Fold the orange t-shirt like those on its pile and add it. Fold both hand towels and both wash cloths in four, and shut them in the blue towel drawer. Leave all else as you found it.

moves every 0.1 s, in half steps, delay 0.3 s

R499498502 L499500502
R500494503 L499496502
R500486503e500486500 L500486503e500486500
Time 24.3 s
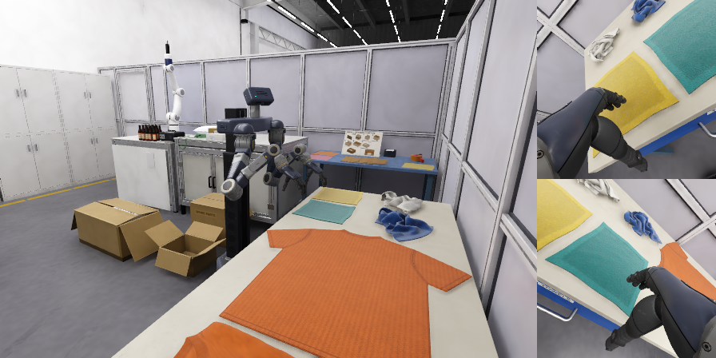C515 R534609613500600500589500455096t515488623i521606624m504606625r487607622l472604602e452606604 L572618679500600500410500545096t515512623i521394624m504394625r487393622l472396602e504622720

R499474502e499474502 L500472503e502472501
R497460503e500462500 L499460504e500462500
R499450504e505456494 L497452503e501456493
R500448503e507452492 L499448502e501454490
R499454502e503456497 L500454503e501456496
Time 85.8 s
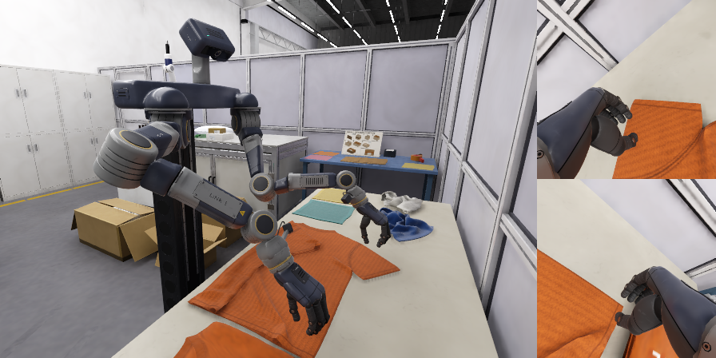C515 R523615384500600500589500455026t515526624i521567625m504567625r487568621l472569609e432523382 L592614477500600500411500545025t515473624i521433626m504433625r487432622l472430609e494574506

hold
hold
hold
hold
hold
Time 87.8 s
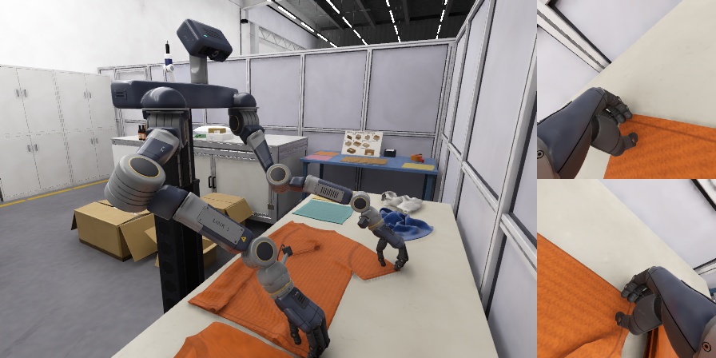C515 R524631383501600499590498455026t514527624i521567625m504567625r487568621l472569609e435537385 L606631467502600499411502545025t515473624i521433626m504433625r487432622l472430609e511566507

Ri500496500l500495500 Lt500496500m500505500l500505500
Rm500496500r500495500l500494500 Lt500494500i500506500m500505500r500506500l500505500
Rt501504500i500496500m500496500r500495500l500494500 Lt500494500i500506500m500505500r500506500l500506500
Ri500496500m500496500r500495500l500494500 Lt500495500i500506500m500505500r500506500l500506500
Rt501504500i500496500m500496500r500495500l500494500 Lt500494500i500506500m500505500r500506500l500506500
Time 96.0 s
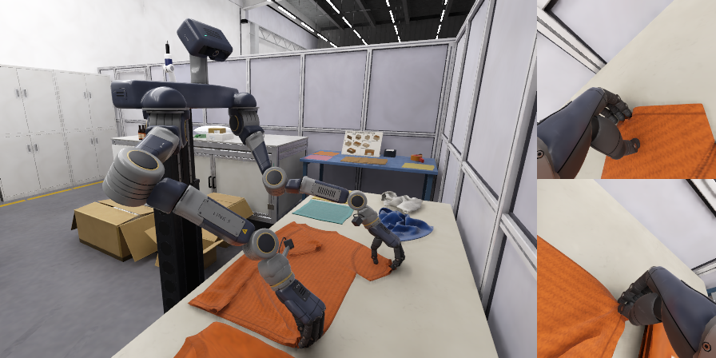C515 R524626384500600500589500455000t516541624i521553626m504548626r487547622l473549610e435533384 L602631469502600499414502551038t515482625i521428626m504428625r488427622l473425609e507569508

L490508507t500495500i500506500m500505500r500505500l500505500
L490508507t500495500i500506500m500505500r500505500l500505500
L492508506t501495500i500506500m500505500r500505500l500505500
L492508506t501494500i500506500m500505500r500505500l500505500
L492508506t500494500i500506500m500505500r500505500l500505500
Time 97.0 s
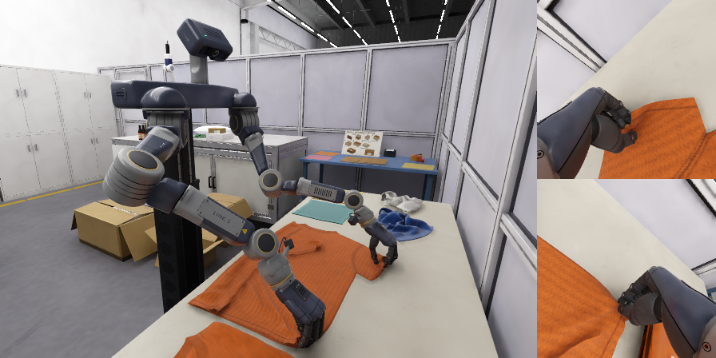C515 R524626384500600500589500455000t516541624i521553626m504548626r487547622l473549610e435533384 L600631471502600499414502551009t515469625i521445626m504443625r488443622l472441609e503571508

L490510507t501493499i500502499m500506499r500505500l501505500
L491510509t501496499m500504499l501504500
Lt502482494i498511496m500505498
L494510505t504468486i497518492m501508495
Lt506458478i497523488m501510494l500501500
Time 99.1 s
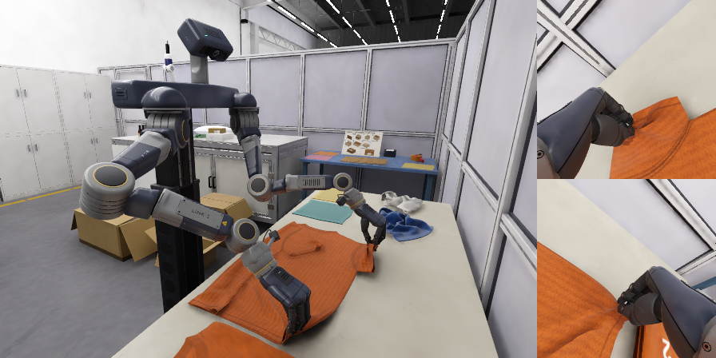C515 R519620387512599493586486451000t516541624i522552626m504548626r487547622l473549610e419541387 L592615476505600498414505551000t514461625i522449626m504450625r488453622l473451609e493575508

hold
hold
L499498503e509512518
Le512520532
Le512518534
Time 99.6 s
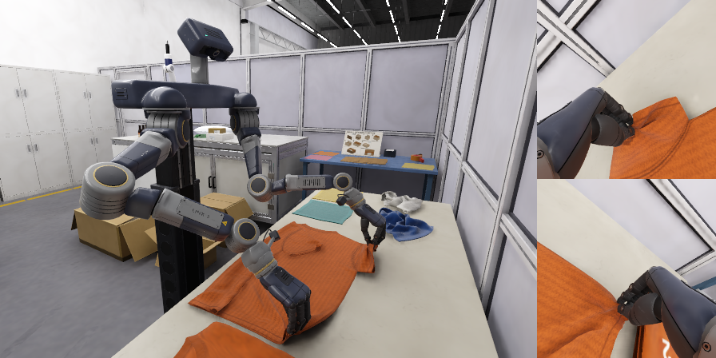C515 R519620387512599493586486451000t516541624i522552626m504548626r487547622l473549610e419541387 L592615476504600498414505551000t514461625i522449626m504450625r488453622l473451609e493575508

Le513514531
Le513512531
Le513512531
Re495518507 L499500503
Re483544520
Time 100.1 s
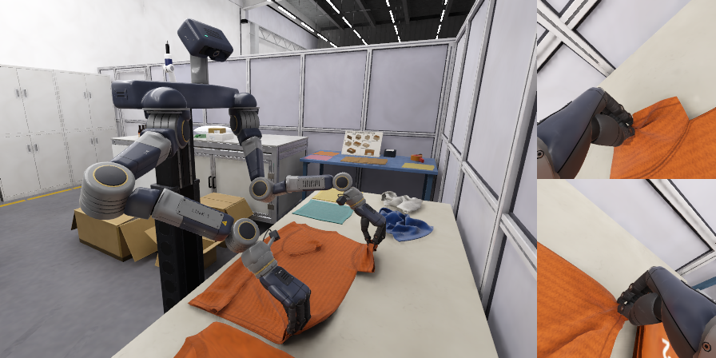C515 R519620387512599493586486451000t516541624i522552626m504548626r487547622l473549610e419541387 L592615476504600498414505551000t514461625i522449626m504450625r488453622l473451609e496580517

Re477560529
Re478562536
Re482562540
Re486564543
Re490564547
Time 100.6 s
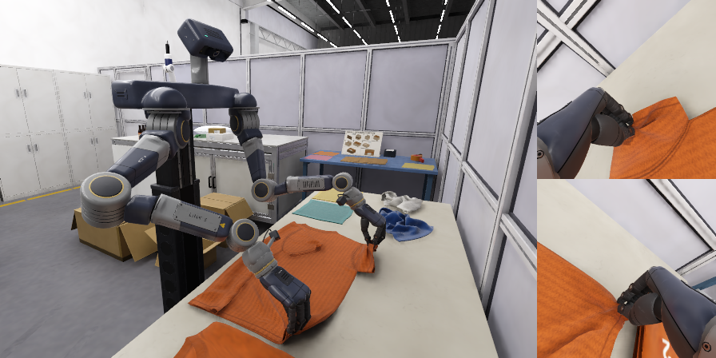C515 R519620387512599494586486451000t516541624i522552626m504548626r487547622l473549610e414552392 L592615476504600498414505551000t514461625i522449626m504450625r488453622l473451609e497581519

Re494560550
Re500558554
Re503558556
Re510554560
R500498500e514550560
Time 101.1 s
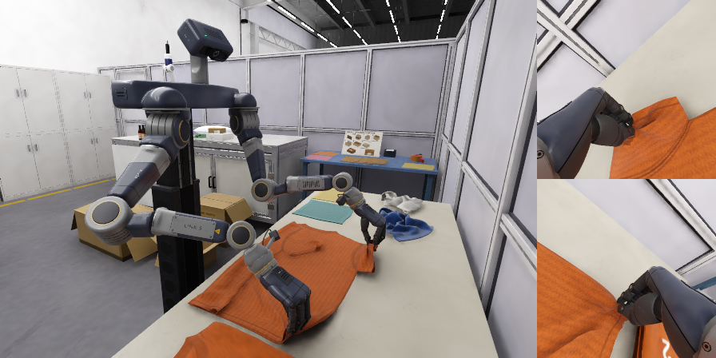C515 R519620387512599494586486451000t516541624i522552626m504548626r487547622l473549610e411569406 L592615476504600498414505551000t514461625i522449626m504450625r488453622l473451609e497581519

Re520546562
R499498503e521542561
R499498503497502499500e525536559
R499498503e528530556
Re529524553
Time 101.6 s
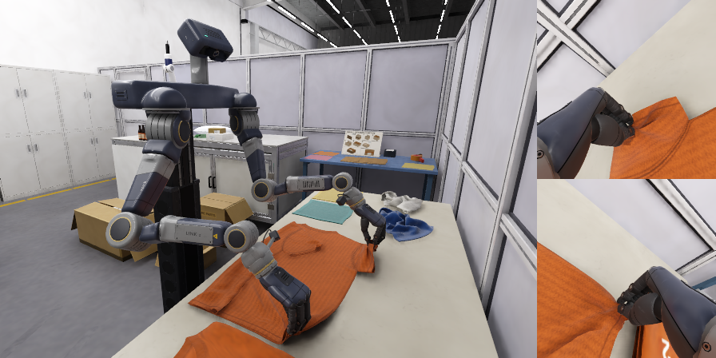C515 R519620387512599494586486451000t516541624i522552626m504548626r487547622l473549610e414582422 L592615476504600498414505551000t514461625i522449626m504450625r488453622l473451609e497581519

Re529520546
Re527516540 L497498504
R491496504498500496500 L483482511496500497500
R484494508496500493500 L468464521495500494500
R480490510496500491500 L457458526496500493500
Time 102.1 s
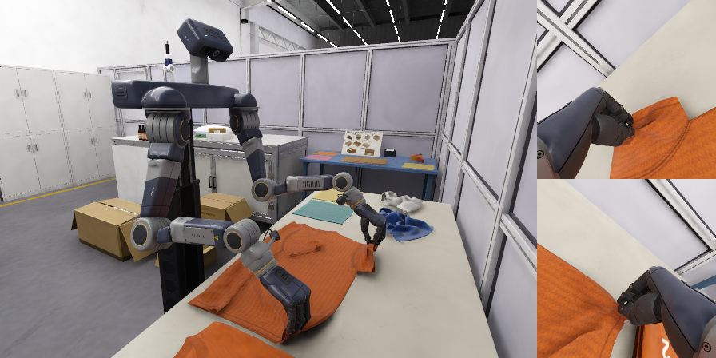C515 R519620387512599493586486451000t516541624i522552626m504548626r487547622l473549610e421589437 L592615476504600498414505551000t514461625i522449626m504450625r488453622l473451609e497581519

R481490512494500492500 L453460528496500493500
R481494512494500492500 L453468528496500493500
R483496511496500491500 L456474529496500496500
R481494512496500491500 L454480529495500494500
R479496512494500492500 L448484530494500492500
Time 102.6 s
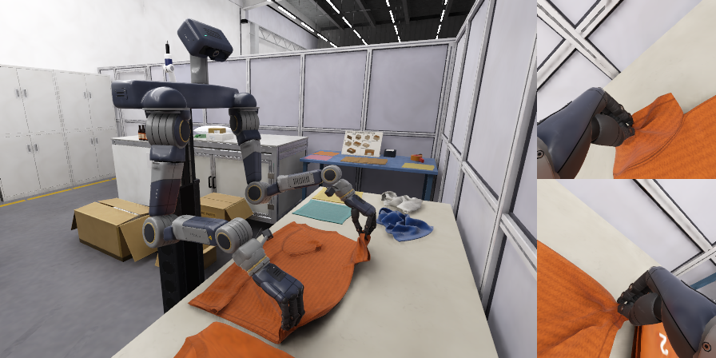C515 R515619389518598489585479452000t516541624i522552626m504548626r487547622l473549610e422592451 L582606481511599494415512551000t514461625i522449626m504450625r488453622l473451609e488587527

R479496512493500490500 L444486532496500491500
R479496512495500489500 L444488532496500493500
R479498512495500489500 L447490533494500492500
R479500511495500489500 L446494531494500492500
R478500513495498489500 L446502531493500490500
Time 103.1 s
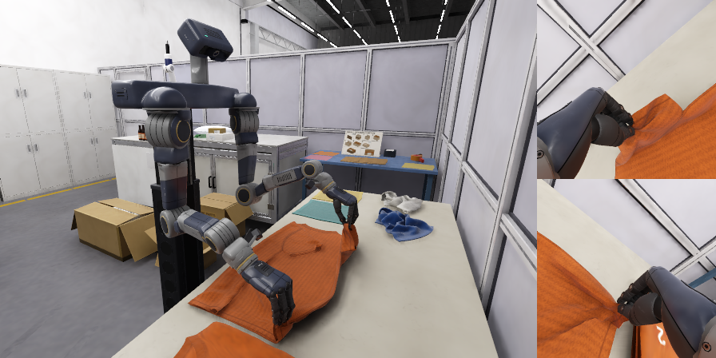C515 R511618391527595484582468453000t516541624i522552626m504548626r487547622l473549610e428591471 L569601489518598490416521550000t514461625i522449626m504450625r488453622l473451609e476592542

R478502513492500488500 L446510531491500487500
R477504512492500488500 L445516534493500486500
R477506512494500487500 L445522534493500486500
R477508512494500487500e510484533 L448526530491500487500
R478510513492500488500 L451530527490500485500
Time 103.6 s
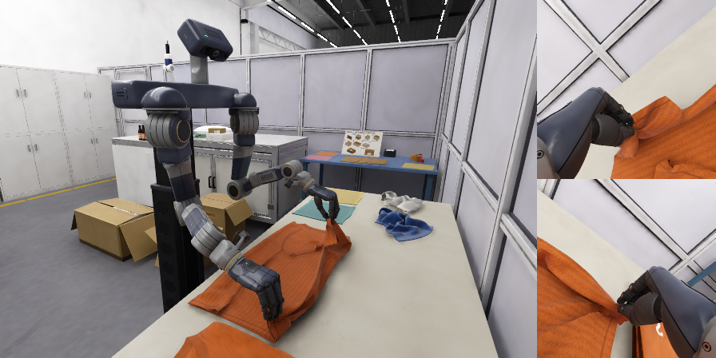C515 R505618394537590479578457455000t516541624i522552626m504548626r487547622l473549610e432587485 L555602497528594483419533548000t514461625i522449626m504450625r488453622l473451609e463589570

R477510512492500488500 L457532526490500485500
R479512511495500489500 L459536525491500487500
R479514511495500489500 L461542521490500485500
R479516511494498487500 L462548519492502484500
R480520510494498487500 L464552518493502486500
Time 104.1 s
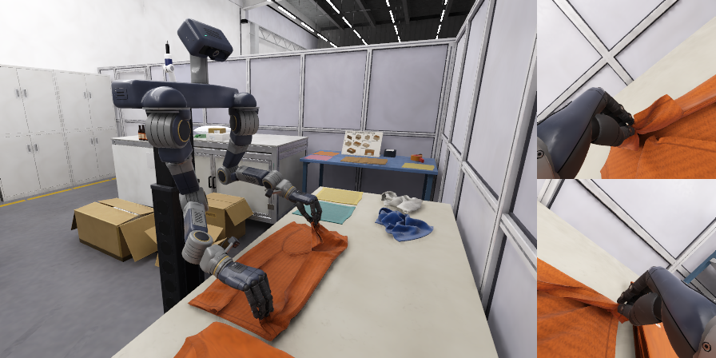C515 R500620397547584473573446458000t516541624i522552626m504548626r487547622l473549610e434583492 L543609505541588476424548544000t514460625i522448626m504450625r488453622l473451609e445577586

R482520509495500489500 L470554515491500487500
R487512506 L482536509493500490500
R495504503499500498500
hold
hold
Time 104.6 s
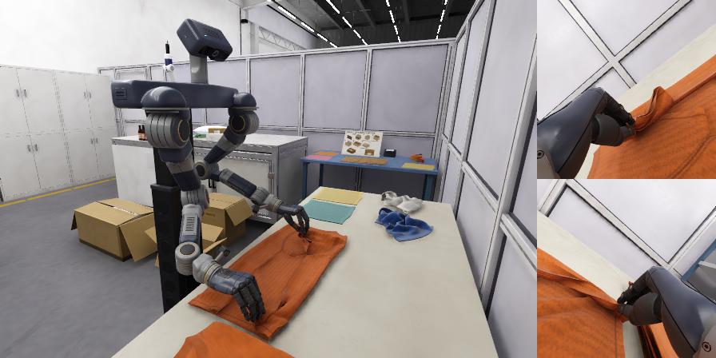C515 R495624400556577469567436462000t516541624i522552626m504548626r487547622l473549610e435581495 L534623510552580469431561540000t514460625i522448626m504450625r488453622l473451609e424571566

hold
hold
R499500498
hold
hold
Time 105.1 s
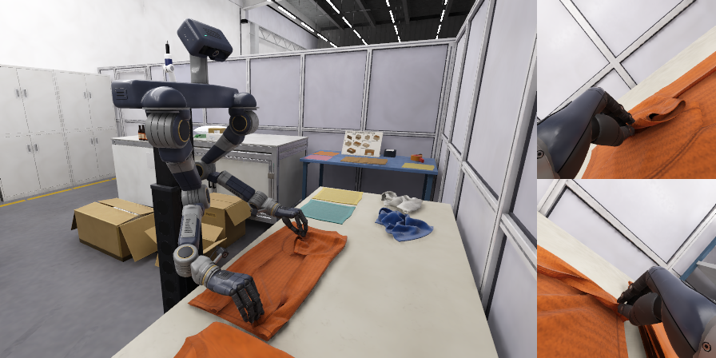C515 R495625400556577469567436462000t516541624i522552626m504548626r487547622l473549610e435581495 L534623510553579469432562540000t514460625i522448626m504450625r488453622l473451609e425571566

L498500501
hold
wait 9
R496500500 L490500507
R492502502 L482500513
R490502503 L479500515
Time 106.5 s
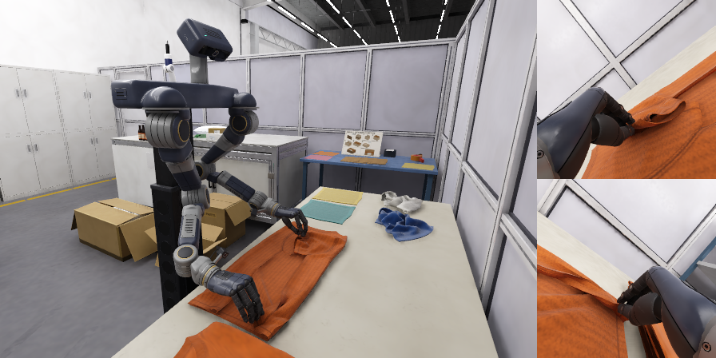C515 R495625400556577469567436462000t516541624i522552626m504548626r487547622l473549610e435582495 L534623510553579469432561540000t514460625i522449626m504450625r488453622l473451609e425571566

R490502503 L479502517
R490502503 L481500516
R493502504 L482500513
R495500503 L488500508
hold
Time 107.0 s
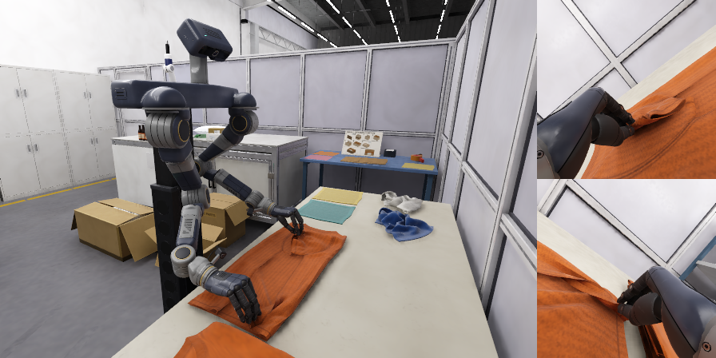C515 R493625400556577469567436462000t516541624i522552626m504548626r487547622l473549610e435581495 L529623514553579469432561540000t514460625i522449626m504450625r488453622l473451609e420567566

hold
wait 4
L499500498
hold
hold
hold
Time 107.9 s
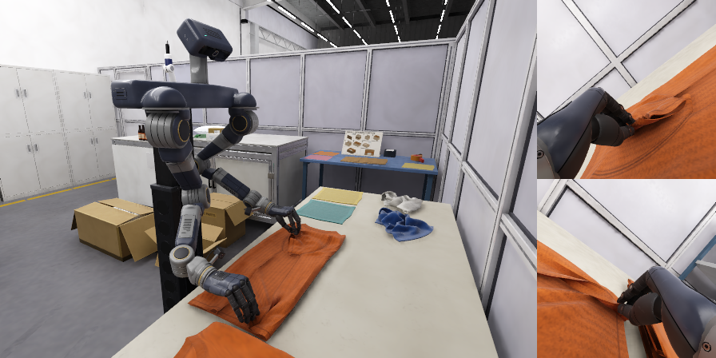C515 R492625400556577469567436462000t516541624i522552626m504548626r487547622l473549610e435581495 L528623514553579469432561540000t514460625i522449626m504450625r488453622l473451609e419566566

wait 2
Rt504534482i497478490m501490494r500501500l499501500 Lt506465481i497522489m501508495r500499500l500499500
Rt501518491i498491495m500500497r500508501l499505500 Lt504481491i499507497m500499498r499492500l499494500
Rt500496499i499509500m500515501r499515501l498518501 Lt502503498i499492499m500488500r499485500l499485501
Rt499486500i500514500m500518500r500517500l500519500 Lt501513500i499485499m500485500r500483500l499481501
Rt499483501i499514499m500515500r500513500l501513500 Lt502517501i499485499m501485501l501487500
Rt499487501i500509499r501507499l502505499 Lm500492501r501493500l501494499
Rt500496501i500502500m500502500 Lt500505500i500497500m500498500l501498499
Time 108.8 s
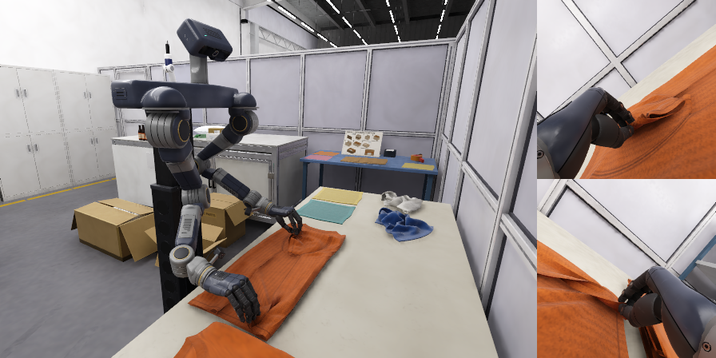C515 R492625400556577469567436462007t516538623i521560626m504560626r487560622l471564610e435581495 L528623514553579469432561540006t515462623i521442625m504440625r487439622l471438610e419566566

Ri500499500 Lt499500500
Li500501500l500499500
Rt500501500 Lt500499500
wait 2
R498500501502500504500 L496500502502500504500
R493498504507500514500 L491500504504500509500
R486498507511500521500 L484498508510500515500
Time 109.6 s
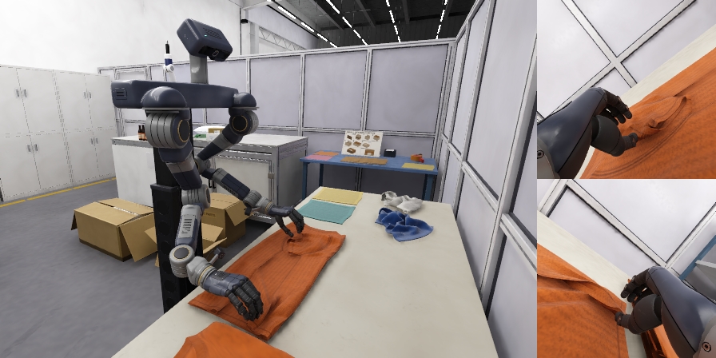C515 R492625400556577469567436462026t515526625i521567625m504567625r488567621l473569609e435581495 L528623514553579469432561540025t515474624i521433625m504433625r488432622l472431609e419566566

R479498511513500522500 L477500512512500521500
R473500513514500524500 L473500513514500524500
R473502513515500526500 L474500515515500526500
R473500513516500528500 L474498515515500526500
R473496513515500526500 L473494513514500524500
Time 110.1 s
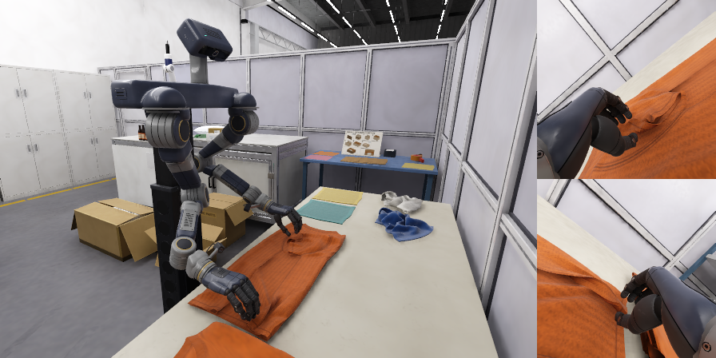C515 R488626402543587476576451457026t515526625i521567625m504567625r488567621l473569609e433580497 L523624517542587475425549545025t515473624i521433625m504433625r488432622l472431609e422563580

R475482512512500525500 L475484512515500521500
R478460509511500521500e506504495 L478466509515500521500
R483456506510500515500e507506492 L483464506511500517500
R490476503506500508500 L490480503
R497494499502500504500
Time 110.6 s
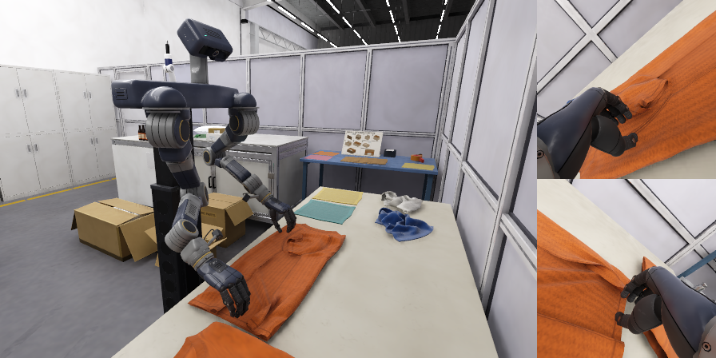C515 R480624406520597488585476452026t515526625i521567625m504567625r488567621l473569609e433580497 L516622521520597487417524550025t515473624i521433625m504433625r488432622l472431609e437559600

R500500500
hold
R513488498501494502500t500493500i500507500m500507500r500507500l500507500 L507490492504504503500t500508500i500492500m500491500r500492500l500491500
R540460496504484507500t500488500i500513500m500512500r500512500l500512500 L524470477505510506500t500512500i500488500m500487500r500489500l500488500e577540511
R562444494505478511500i500511500r500511500l500511500 L535458463507516510500m500489500r500489500l500489500e600558499
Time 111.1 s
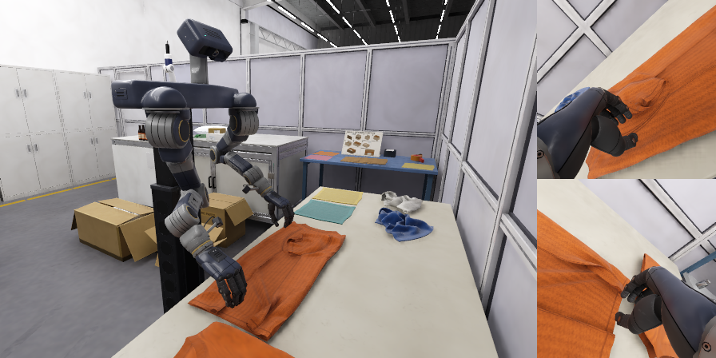C515 R479619407515599491586483451026t515526625i521567625m504567625r488567621l473569609e434581496 L514618521515598491415518550025t515473624i521433625m504433625r488432622l472431609e439559602

R568450497506476513500 L535460458508518512500
R565466505505476511500 L527470460507518510500
R563480514503480505500l500501500 L521482465504516504500
R563488520501482502500 L517490471504514503500
R566488525501484502500 L518492473501514502500
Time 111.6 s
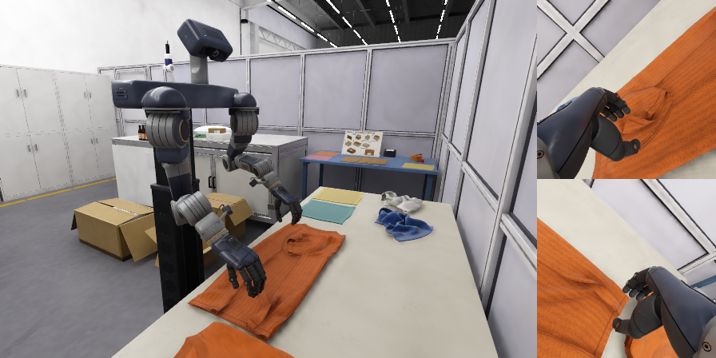C515 R492609407507600497594492466049t515515625i521579625m504579625r488579621l473581610e426591472 L521610514506600495421508561049t515485624i521421625m504421625r488420622l472418610e460573599

R569488531501484502500 L518494473501514502500
R571492534501482502500 L515494472503514501500
R571494539500482500500 L516496474503512501500
R571494545500484500500 L515496477503512501500
R573492553501484502500 L512496479503514501500e515520459
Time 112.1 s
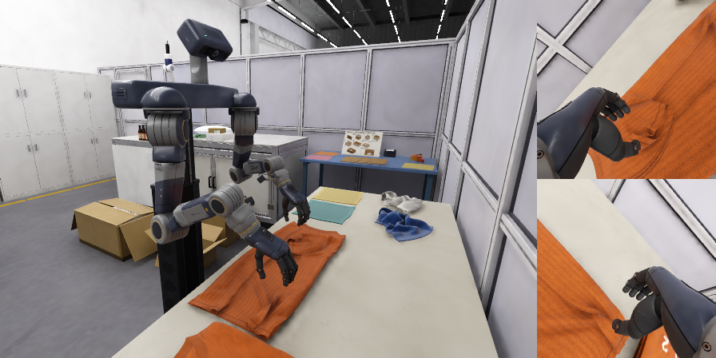C515 R510605413503600499598497482050t515514625i521579625m504579625r488579621l473582610e424591447 L526607506503600497430504572050t515485624i521421625m504421625r488420622l472418610e467583587

R573494557501484502500 L508496480501514502500
R575496561501484502500 L505498484501514502500
R576498567501484502500e566470449 L504498485503512501500
R560496557500486500500 L501498488503510501500
R529498530
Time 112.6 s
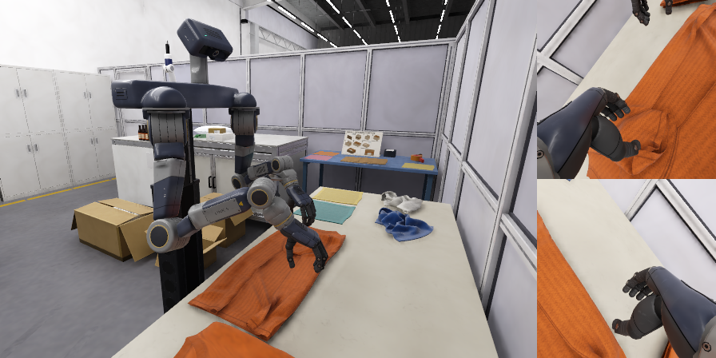C515 R530604427500600500600500498050t515514625i521579625m504579625r488579621l473582610e436585428 L530607499501600499440501580050t515485624i521421625m504421625r488420622l472418610e470588575

hold
hold
hold
hold
hold
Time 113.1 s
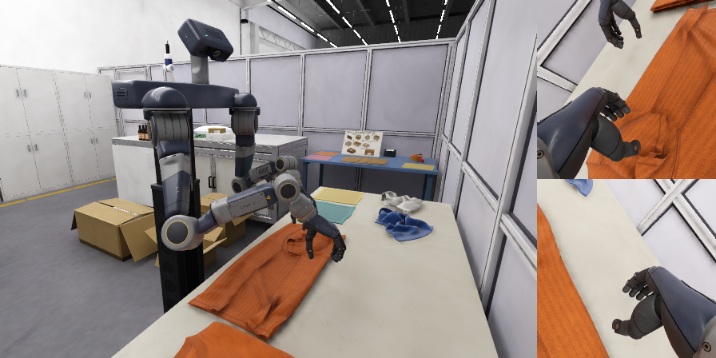C515 R541604436500600500600500506050t515514625i521579625m504579625r488579621l473582610e444582423 L530607497500600500445500583050t515485624i521421625m504421625r488420622l472418610e471589571

B498506500
R498498501 B494517500
B488530500
B484541500
B481550500
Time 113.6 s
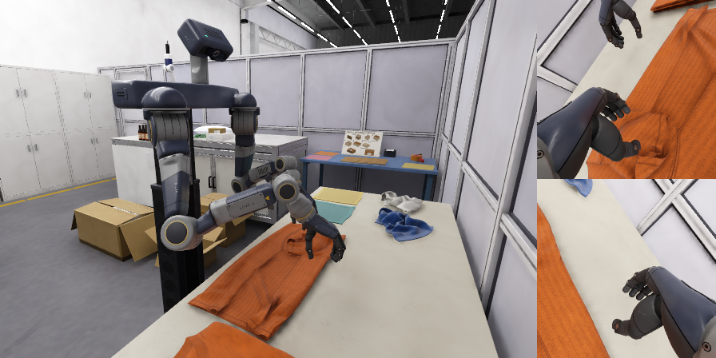C515 R541604437500600500600500506050t515514625i521579625m504579625r488579621l473582610e444582427 L530607498500600501445500583050t515485624i521421625m504421625r488420622l472418610e471589574

L498500505498500501500 B479555500
B478557500
B479555500
L499498498 B480551500
B483544500
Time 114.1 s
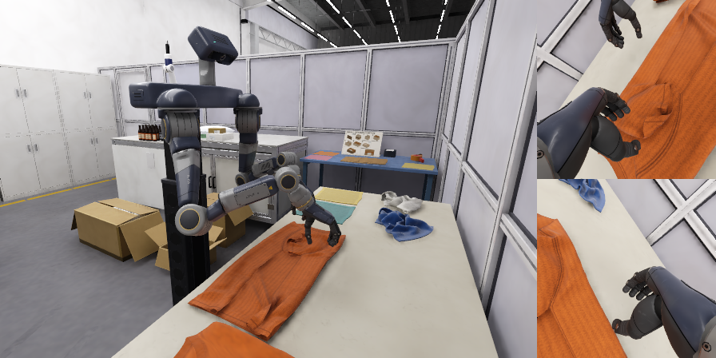C515 R544604465500600500600500506050t515514625i521579625m504579625r488579621l473582610e447582456 L533607527500600500445500583050t515485624i521421625m504421625r488420622l472418610e474589603

B487534500
B491522500
L496500493 B496510500
hold
hold
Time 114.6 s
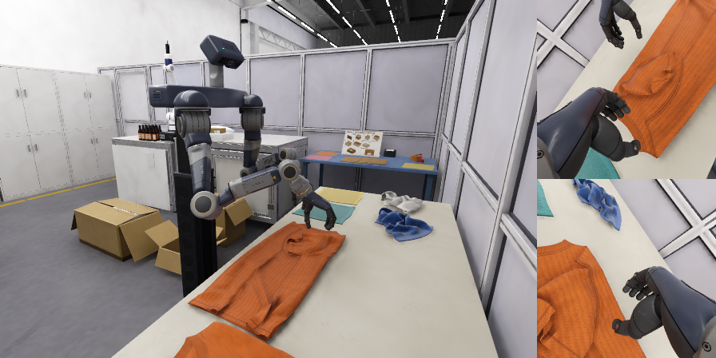C515 R546604491500600499600500506050t515514625i521579625m504579625r488579621l473582610e449582478 L535606553500600499445500583050t515485624i521421625m504421625r488420622l472418610e476589626

hold
hold
hold
hold
hold
